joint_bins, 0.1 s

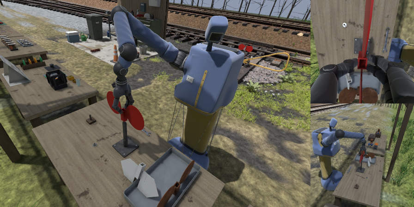R joints 132 30 -124 109 -68 30 -16, 724 -159 341, -1 0 -100, -100 0 1, 20, tips 0 -21 176, 15 21 178, -15 21 178. Torso joints 624. Base. Camera 1203 503 945, -63 -54 -56, -68 73 6

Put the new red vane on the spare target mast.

127 128 128 129 129 126 129 8 128 128 128 128 128 128 128 128 128 128 128 128 128
